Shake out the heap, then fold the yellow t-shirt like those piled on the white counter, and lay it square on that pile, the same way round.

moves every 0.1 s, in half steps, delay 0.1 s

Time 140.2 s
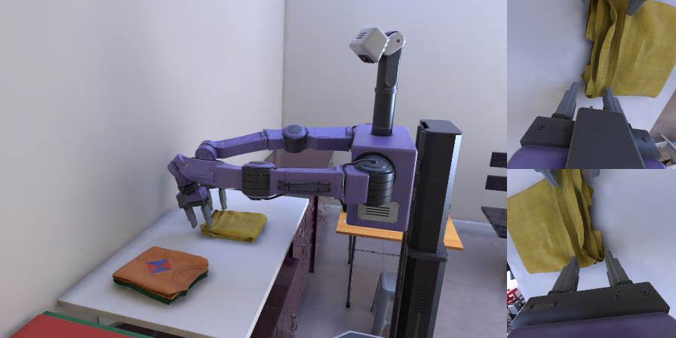C517 R468644578517595475407524529048e541582603 L458644547527596505593476471048e505582488

R494470502 L494468502
R496466502 L496466502e500494504
L498474500e500498500
R500484500 Le500498500
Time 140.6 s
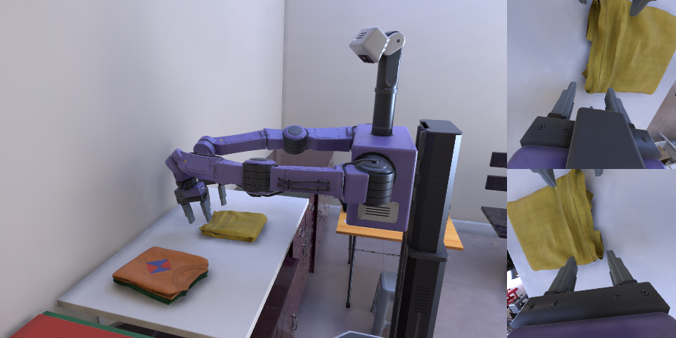C517 R467639579517595475407524529056e541581600 L457639547527596505593476471056e506581490

hold
L500498500
hold
hold
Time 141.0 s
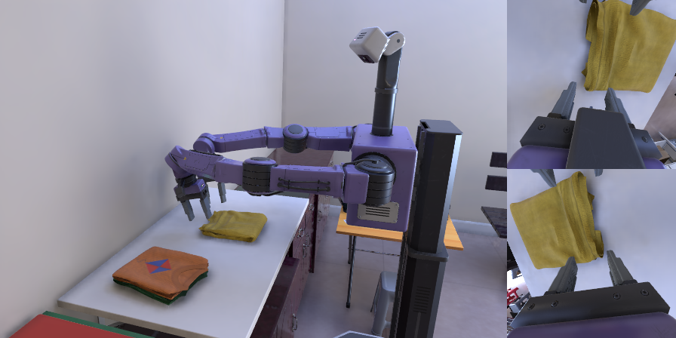C517 R467638579517595475407524529056e541580600 L457638547527596505593476471056e506580489

hold
hold
L500498500
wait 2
R504514498500500504503 L506514498500500504503
R506530496500500508506 L510530498502500508504
R506540496502500512500 L512542496502500510500
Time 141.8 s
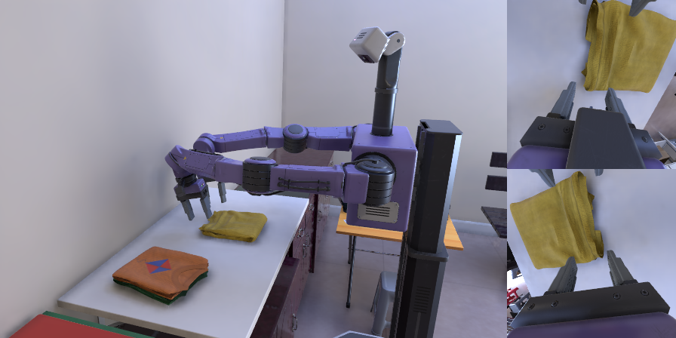C517 R467639578516595475407523529062e541579604 L457638547526596505593477471060e505580488

R506540496500500512500 L510542498504500510500
R504534496500502510500 L506536498504500508500
R502530496 L502530498
R500526498 L502526500
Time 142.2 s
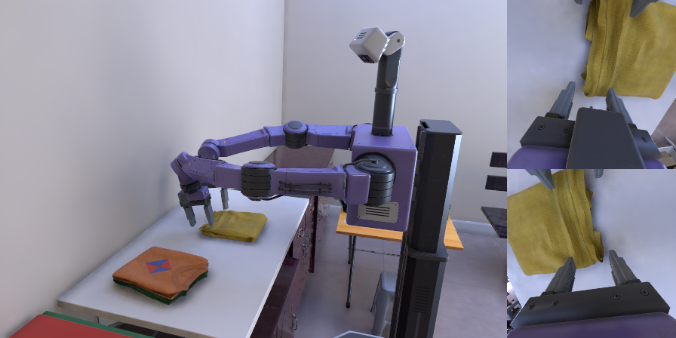C517 R468645578510596475406518529062e543579612 L459645547521598506594482471060e505582482

R500524500 L500524500
R500522500 L500524500
R500520500 L500520500
R500516500 L500516500e500516502
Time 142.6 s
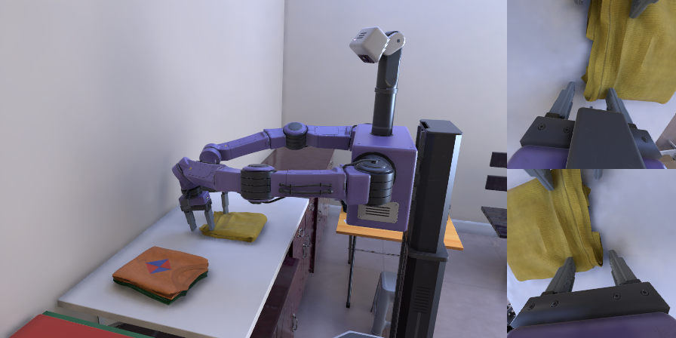C517 R468649578510596475406517530062e543581612 L459649547520598507594483471060e505583483

R500512500 L500512500
hold
hold
hold
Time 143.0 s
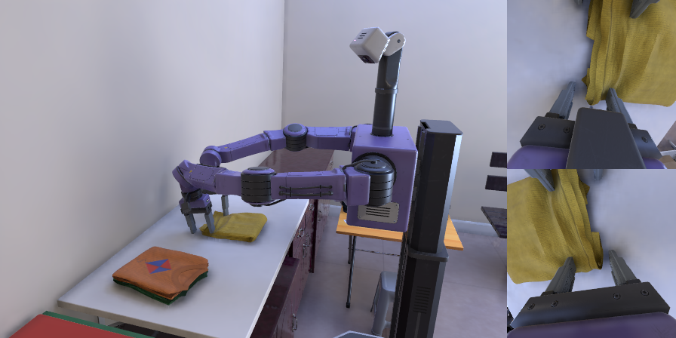C517 R468650578509596475406517530062e542582611 L459651547520598507594483471060e505585483

hold
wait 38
R504504500500498498493 L502504498500500500493
R506506498500498498486 L506504498500500500487
R508504498 L508504496498500498500
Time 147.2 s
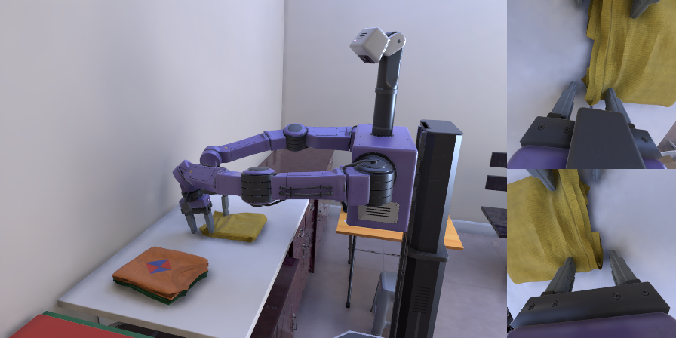C517 R468651578510596475406517529048e543582612 L459651546520598507594483471047e505585482

R508502496500500498493 L510502496498500496493
R510502496498500496500 L510502496498500494500
R510502496498500494492 L510500498498500492492
R510500496496500492500 L510500498498500490500
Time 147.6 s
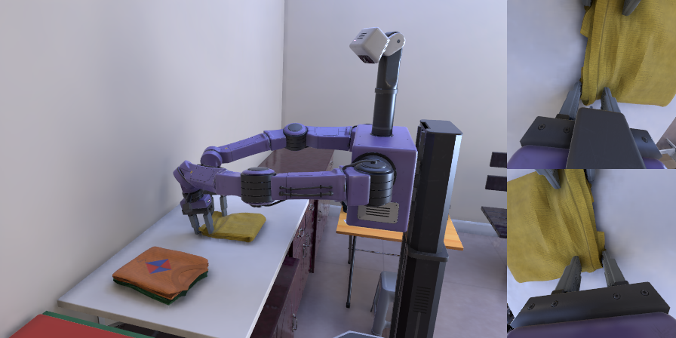C517 R469651577511596475406519529033e543582612 L460651546522597506594480471033e505585482

R510500496496500490494 L508500498496500490493
R510500498496500488500 L508500498496500488500
R510502498497500486492 L508500498494500488494
R510500496496500488500 L510500498496500490500
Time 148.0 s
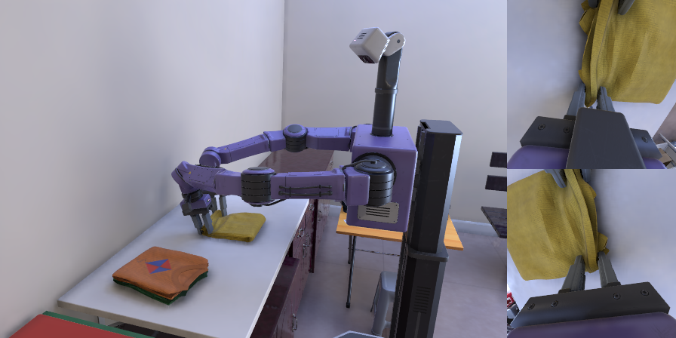C517 R471651577517595473408525529020e542583609 L462651546528596504592474471020e505586485

R510500496496500492493 L510500496498500492492
R508498496498500496500 L510498496
R510498496500500498494 L508498496500500498494
R508498498 L508498498
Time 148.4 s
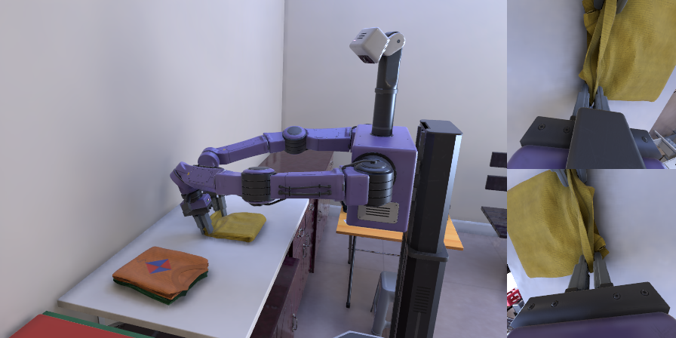C517 R472650576521594472409529528009e542584608 L463650545532595503591471472009e505585485

R508500498 L506500498
hold
hold
R500500500500500500496
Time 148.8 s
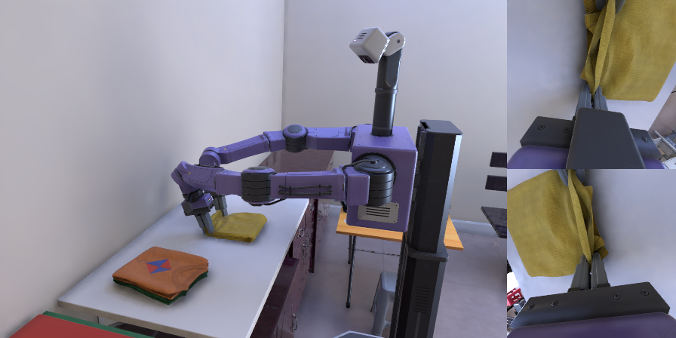C517 R473650576521594472409529529008e542583610 L464650545532595503591471472009e505585484

hold
hold
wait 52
R502492498 L500492500
R504482498500500502500 L502482500500500502500
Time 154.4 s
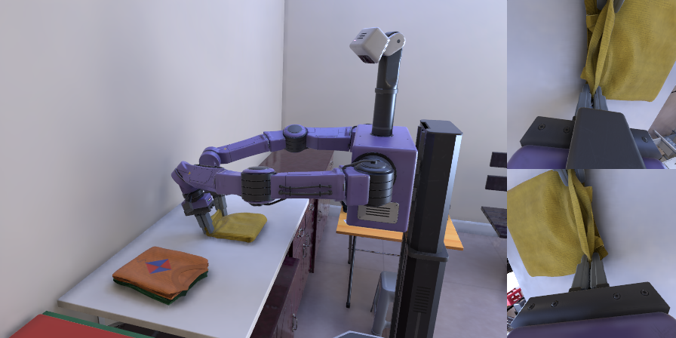C517 R473650576521594472409529529006e542583610 L464650545532595503591470472009e505585484

R504474498 L504474498
R506470498500500504500 L504470498500500504500
R506468498 L504468498502500504500
R506470498502500504500 L504468498502500506500
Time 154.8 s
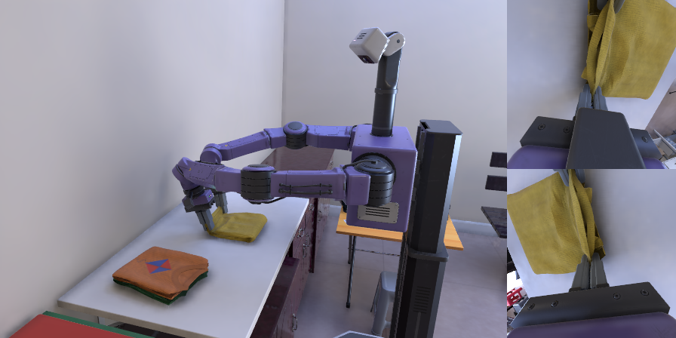C517 R474646576519594472408527529006e543579614 L465645545530595503592472472008e505582482

R506470498502500504500 L506470498502500506500
R506470498502500506500 L506470498502500506500
R506470498502500506500 L506470498502500506500e501490476
R506472498502500506500 L506472498e503490478
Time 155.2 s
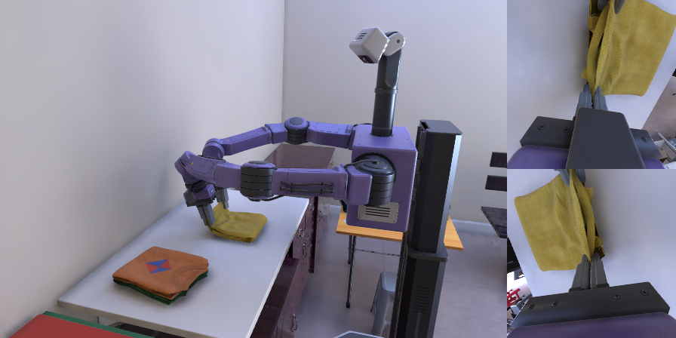C517 R475641576516595473407524529006e544575617 L466641544527596504593476471008e505579478

R506480498 L504480498502500504500
hold
L502496500
R500498500
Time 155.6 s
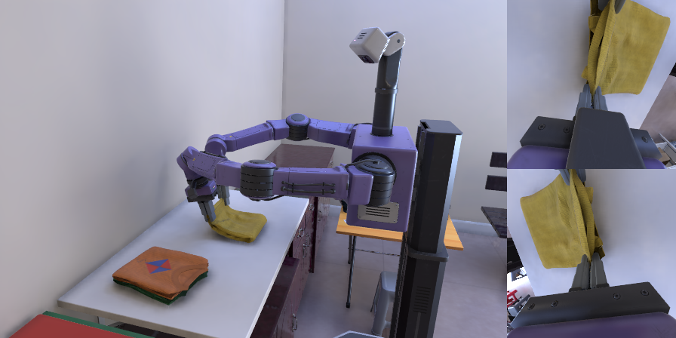C517 R476639575515595474407523529006e545573619 L466638544525597505593478471008e505578476

hold
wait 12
R506480498502500506500 L508478498502500506500
R514458497503500514500 L514458495504500512500
R522438493505500518500 L522438493505500518500
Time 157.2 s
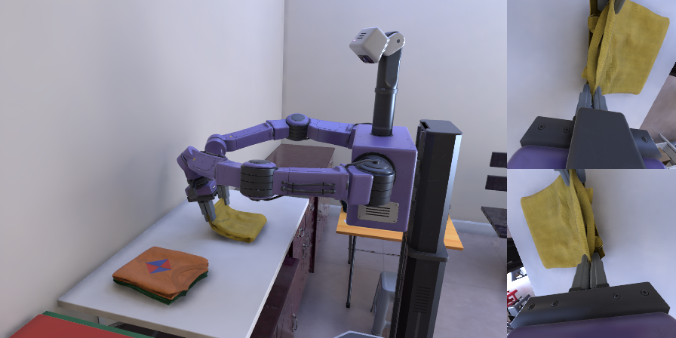C517 R476637575514596474407521529006e546571621 L466637544524597505593479471008e505577474

R528432493505500520500 L526432491505500520500
R528434491507500520500e533444541 L528434493505500520500e514468446
R526438493505500520500e535446537 L524438493505500520500
R526440491507500522500e537448535 L526440493507500520500
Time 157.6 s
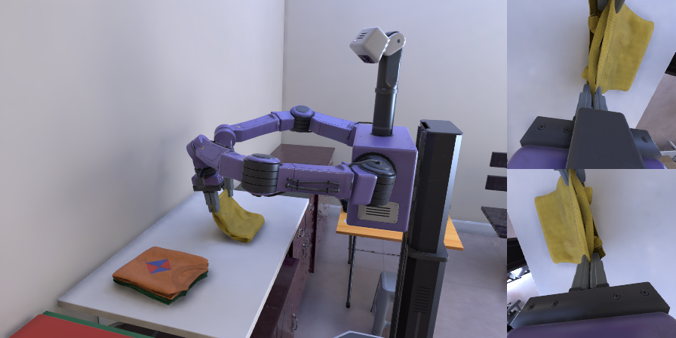C517 R480627574503597477405510529006e551563628 L471627543513599508595490471008e507571465

R528440491507500522500 L528438491507500522500
R532438489507500524500 L532438489507500524500
R534440489507500524500 L534440489507502524500
R532442491507500524500 L532442491507502524500
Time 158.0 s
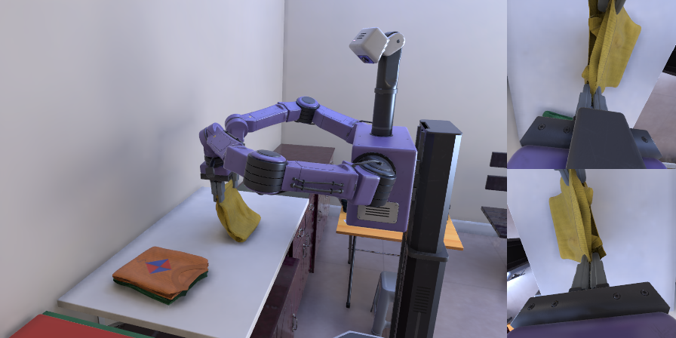C517 R484618572491598481405496530006e557556634 L475617541500599512596503471008e510566457

R528444493507500524500 L528446491507500524500
R520446495507500526500 L522448495507500526500
R516450495507500526500 L514450497509500526500e515490471
R508454498507500524500 L506452498507500524500
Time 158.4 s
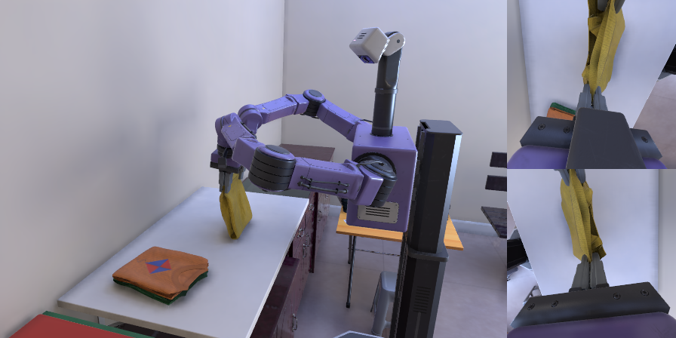C517 R489609571477596485406482529006e563550637 L479609540486598516594518471008e513562451

R502456500507500520500 L500456500507500520500
R496458502507500518500 L494458500505500518500
R494460502507500518500 L494460502505500518500
R492462502505500520500 L492462502505500520500
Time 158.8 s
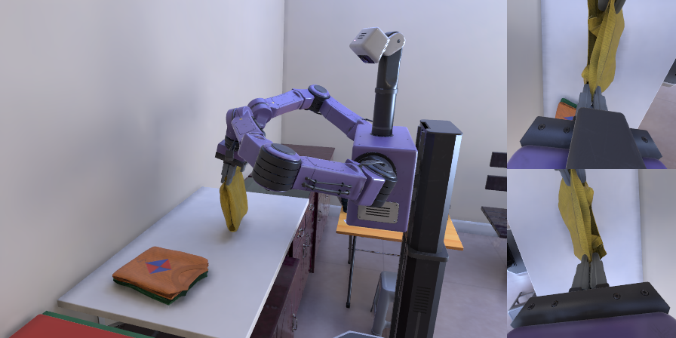C517 R489602571466593489409470528006e566546638 L479601540475595520591530472008e514561448

R492462502505500520500 L494464502505500520500
R490466502505500520500 L490464504507500520500
R488466504507500520500 L488466504507500518500
R486470505507500520500 L486470505507500518500
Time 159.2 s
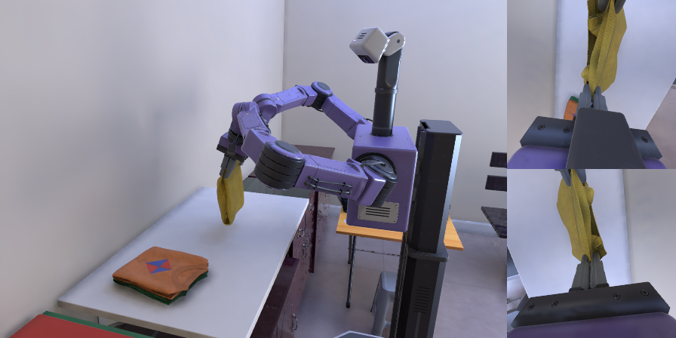C517 R488596571456589492413459527006e569543638 L478596540465591523587541473008e516560446

R484472505505500518500 L484472505505500518500
R488480506503500514500 L488480504503500514500
hold
hold
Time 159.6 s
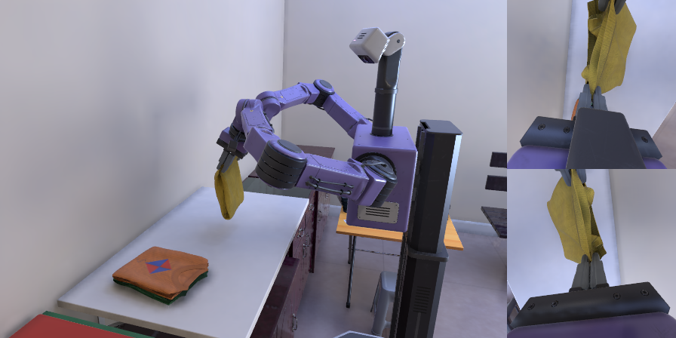C517 R485592572448585494417451526006e570542638 L476592541457586526583549474008e516559446

hold
L500500500
hold
hold
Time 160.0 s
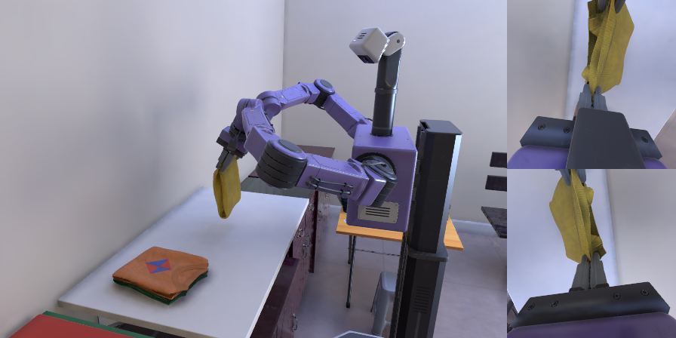C517 R485592572447585495417450526006e570542638 L476591541456586526583550474008e516559446

hold
hold
hold
hold
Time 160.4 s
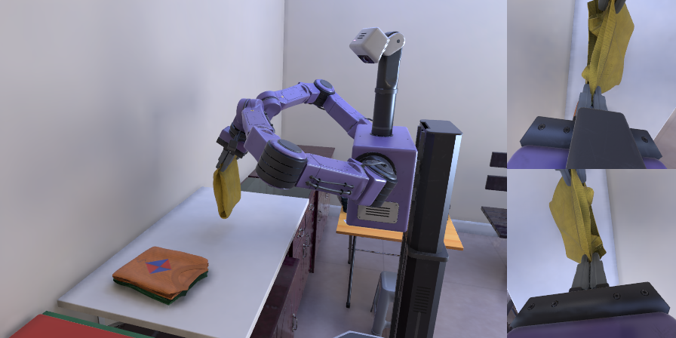C517 R485592572447585494417450526006e570542638 L476591541456586526583550474008e516559446

hold
hold
hold
hold
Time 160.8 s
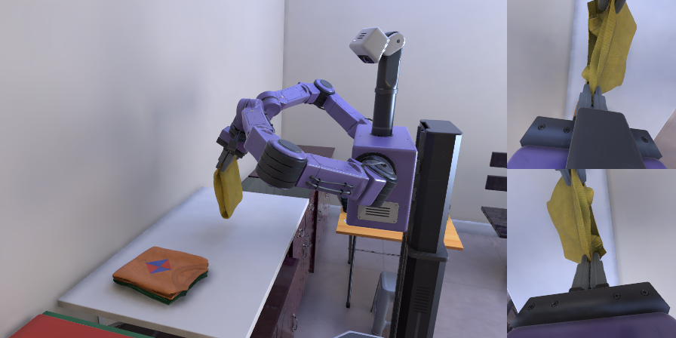C517 R485592572447585494417450526006e570542638 L476591541456586526583550474008e516559446

hold
hold
hold
hold
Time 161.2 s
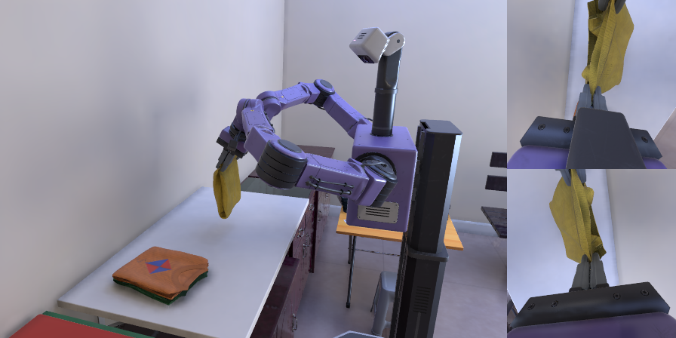C517 R485592572447585494417450526006e570542638 L476591541456586526583550474008e516559446

hold
hold
hold
hold
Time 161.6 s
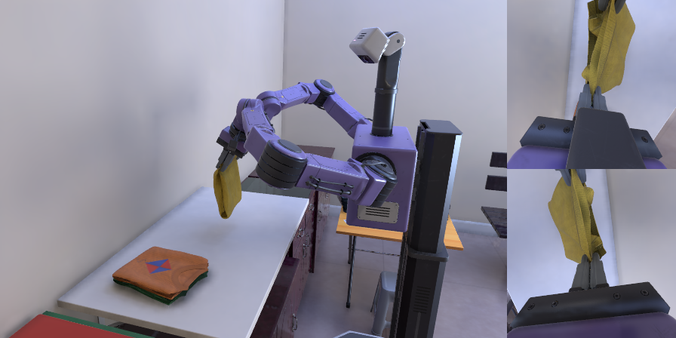C517 R485592572447585494417450526006e570542638 L476591541456586526583550474008e516559446

hold
hold
hold
hold
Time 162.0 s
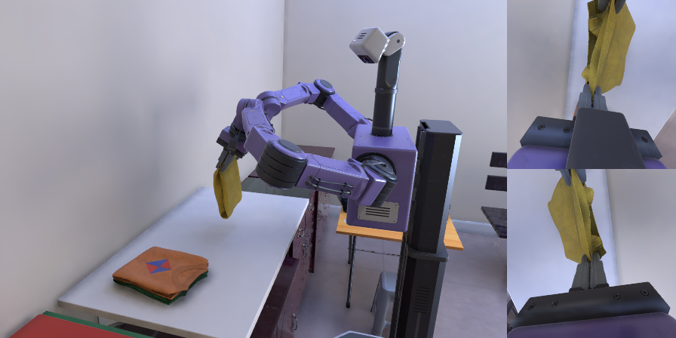C517 R485592572447585494417450526006e570542638 L476591541456586526583550474008e516559446

hold
hold
hold
hold
B500500506
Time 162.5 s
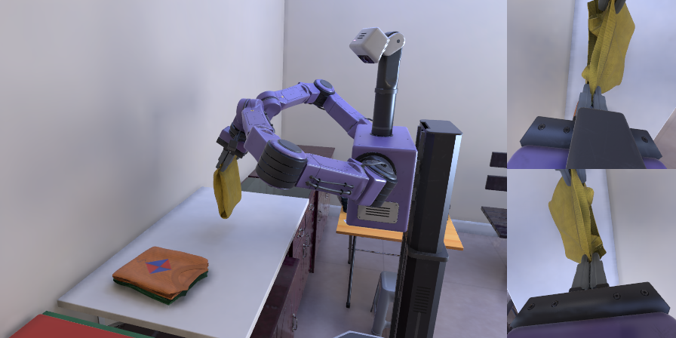C517 R485592572447585494417450526006e570542638 L476591541456586526583550474008e516559446

B500500519
R500500498 L500500498 B500500537
R498500494 B500500553
B500500565
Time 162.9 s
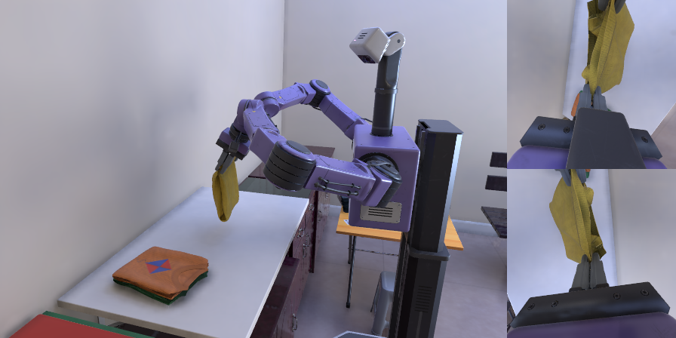C517 R482592562448585490416450519006e561542634 L475591530454586522585550481008e524559438

L500500494 B500500573
B500500576
R502498500 B500500576
B500500571
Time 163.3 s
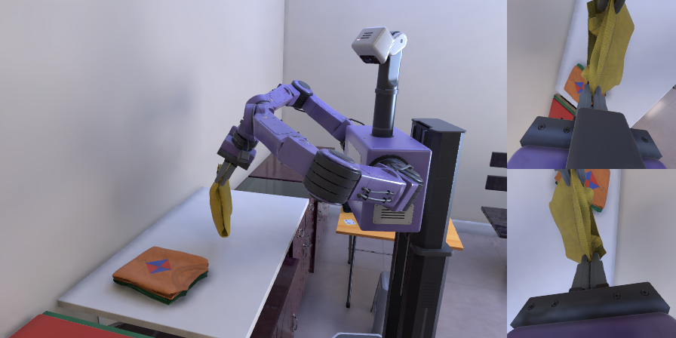C517 R479592534451585480413450501006e541542621 L479592501451586512587550499008e545559422

B500500562
B500500549
L500498504 B500500534
R500500504 B500500517
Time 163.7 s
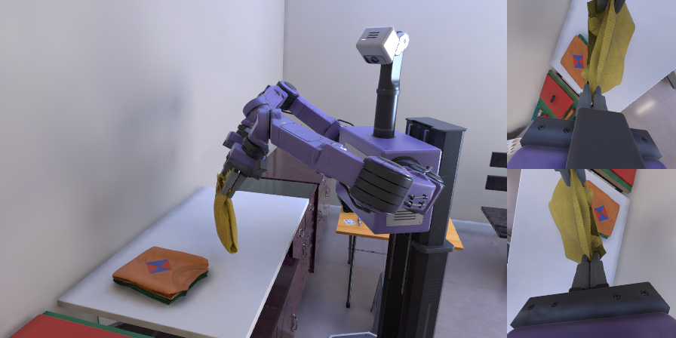C517 R480592514454585473414450488006e529542610 L485592482449586505586550512008e562559413

R500500506
L498500504
hold
L500500502
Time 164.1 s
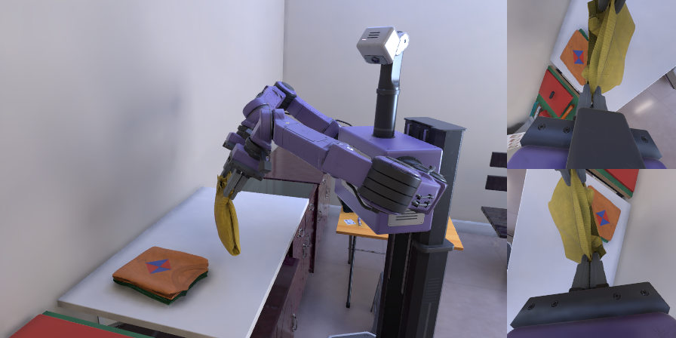C517 R480592514454584472414450488006e528542610 L485591481449586505586550512008e563559413

hold
R500500500
hold
hold
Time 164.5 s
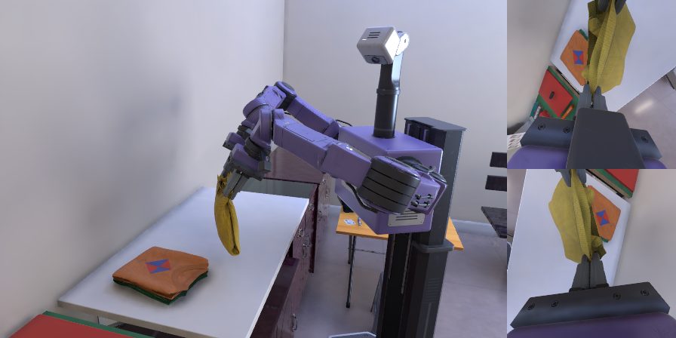C517 R480592514454585472414450488006e528542610 L485591482449586505586550512008e563559413

hold
hold
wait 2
R492498500500502502500 L488500498500502502500
R482496497500506506500 L476498495500506506500
